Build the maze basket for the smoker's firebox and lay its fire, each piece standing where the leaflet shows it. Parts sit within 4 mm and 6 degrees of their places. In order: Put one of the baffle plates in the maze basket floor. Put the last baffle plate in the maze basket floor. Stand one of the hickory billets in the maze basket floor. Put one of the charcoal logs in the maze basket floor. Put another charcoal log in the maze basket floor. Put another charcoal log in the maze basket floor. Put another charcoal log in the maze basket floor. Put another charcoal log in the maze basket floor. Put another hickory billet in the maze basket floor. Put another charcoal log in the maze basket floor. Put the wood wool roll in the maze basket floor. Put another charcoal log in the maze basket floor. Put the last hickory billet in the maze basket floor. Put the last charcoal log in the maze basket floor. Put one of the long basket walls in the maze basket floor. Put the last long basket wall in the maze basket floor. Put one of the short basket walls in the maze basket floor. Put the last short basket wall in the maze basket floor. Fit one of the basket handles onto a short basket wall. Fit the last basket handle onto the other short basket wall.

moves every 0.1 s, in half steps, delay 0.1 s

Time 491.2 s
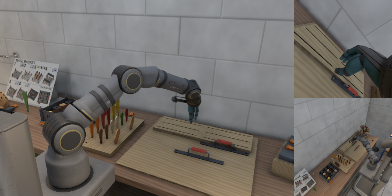C522 R561633506500600500544500590030t512518605i518560605m503560605e489563441

B500435500
B500441500
B500449501
B500457500
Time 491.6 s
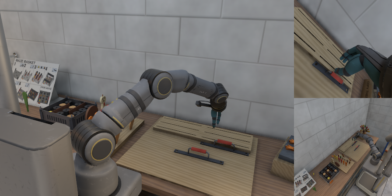C522 R583633496500600500544500590030t512518605i518560605m503560605e511563431

B500467500
B500478500
B500489500
hold
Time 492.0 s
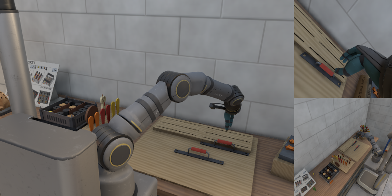C522 R593633492500600500544500590030t512518605i518560605m503560605e520563427

hold
hold
hold
R494524499
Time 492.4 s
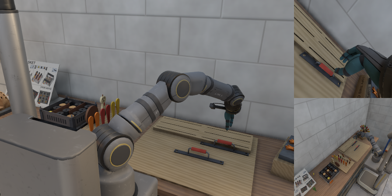C522 R592633492500600500544500590030t512518605i518560605m503560605e520563427

R490546499
R490564499
R493566500
R497550499
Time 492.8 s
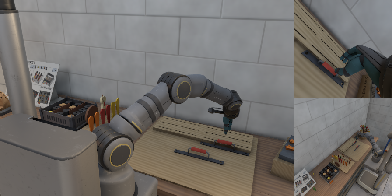C522 R591640492500600500544500590030t512518605i518560605m503560605e521564427

hold
hold
hold
hold
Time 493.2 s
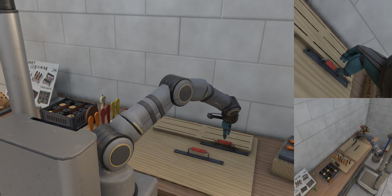C522 R591645492500600500544500590030t512518605i518560605m503560605e522566427

hold
R500514500500502500500
R499528503
R499544503
R499548503t500504500i500497500m500498500
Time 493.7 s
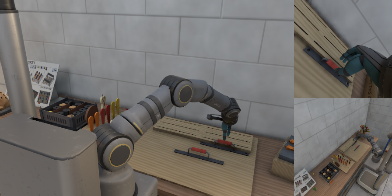C522 R591648492500600500545500589030t512518605i518560605m503560605e523568428

R500544500t500506500i500495500m500496500
R500536500t500506500i500495500m500496500
R500522500t500505500i500495500m500495500
R500512500t500504500i500495500m500495500
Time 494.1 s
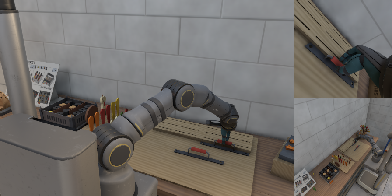C522 R591654492500600500545500589020t513524605i518556605m503557605e524571428

Rt500505500i500495500m500495500
Rt500500499i500495500m500495500
Rt500499500i500495500m500495500
Ri500499500m500495500
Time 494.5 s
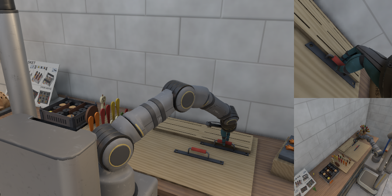C522 R591655492500600500545500589013t512525605i518550606m503551605e524571428

R500500500t500504499i500498499m501500500
Rt501510497i500496498m501500499
Rt501514496i500493497m500499498
R500494500t501513496i500492497m500497498
R500488500
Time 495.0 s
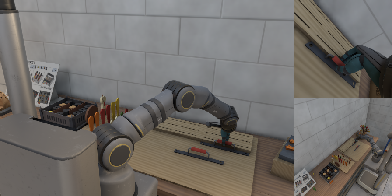C522 R591655492500600500545500589010t513527604i518549605m503550605e524572428

R500482500m500496499
R500476500
R500474500
R500470500
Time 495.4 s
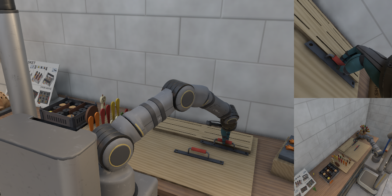C522 R591653492500600500545500589010t513527604i518549605m503550605e524570428

R500468500
R500468500
R500476500
hold
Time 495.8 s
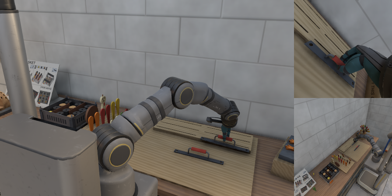C522 R591648492500600500545500589010t513527604i518549605m503550605e523568428

hold
hold
hold
R500476500
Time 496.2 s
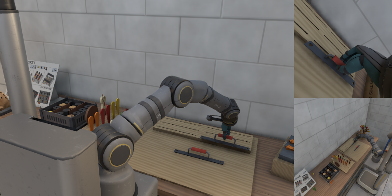C522 R591647492500600500545500589010t513527604i518549605m503550605e523568428

R500450500
R500416500
R499390498500498500500
R499368498500492500500
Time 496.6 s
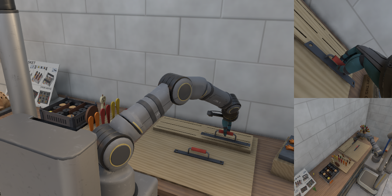C522 R591638492500600500545500589010t513527604i518549605m503550605e521563427

R497354499500482500500
R494346502500468500500
R483350504500458500500
R454368513500452500500
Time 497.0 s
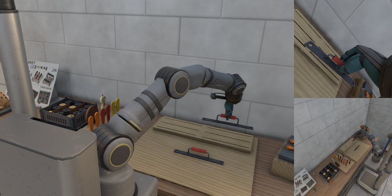C522 R590616492500600500533500594010t513527604i518549605m503550605e519559425

R420394523502448499500
R386428533502446499500
R364458539502446499500
R354480543500446500500t502511497m500496498
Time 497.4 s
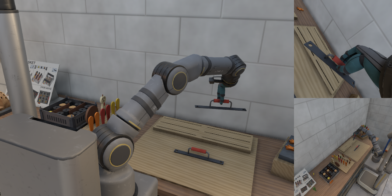C522 R579603496501600501510499599010t513527604i518549605m503550605e517555423

R350492544500446500500
R348496545500446500500
R350498544500448500500e451470505
R348498545499448498500
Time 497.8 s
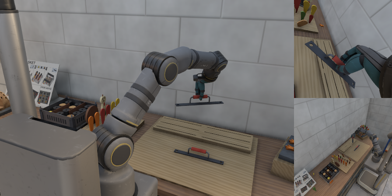C522 R554602503501600501479499598010t513527604i518549605m503550605e507547422

R350498544499448498500
R350498544500446500500
R350498544500446500500
R350498544502446499500
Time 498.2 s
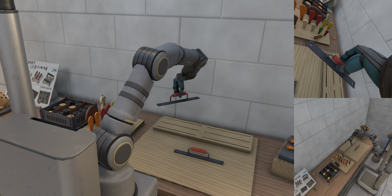C522 R531602510502600502453499588010t513527604i518549605m503550605e501544424

R350498544502448499500
R350498544502448499500
R352498543500448500500
R359498540500446500500
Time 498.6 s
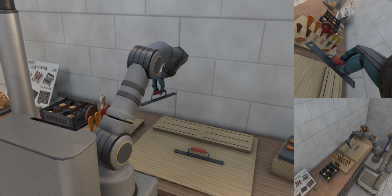C522 R508602517502600503430500572010t513527604i518549605m503550605e497545428

R370498538500448500500
R388498533500452500500
R410498526500458500500
R441498516502470499500
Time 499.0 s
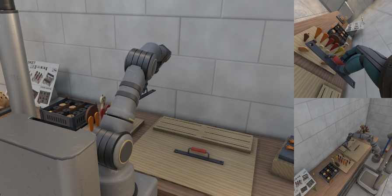C522 R490602523502600503414500551010t513527604i518549605m503550605e494549435

hold
hold
R497496499501498502500
hold
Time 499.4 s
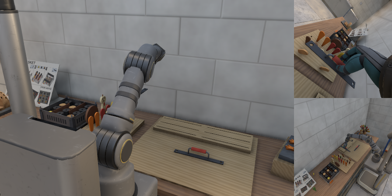C522 R486602524502600504411500545010t513527604i518549605m503550605e493550437

hold
hold
B500504500
B500511500
B500520500
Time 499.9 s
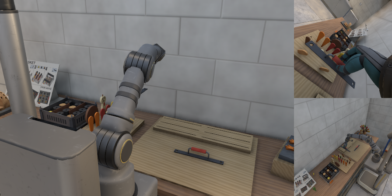C522 R485602524501600504411499545010t513527604i518549605m503550605e492550437

B500529500
B500537500
B500545499
B500552499
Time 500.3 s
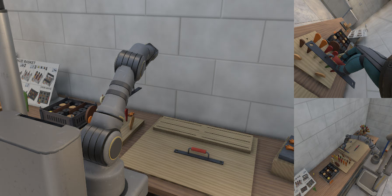C522 R474602529501600504411499545010t513527604i518549605m503550605e480550443

B500559500
B500564500
B500568500
B500572499
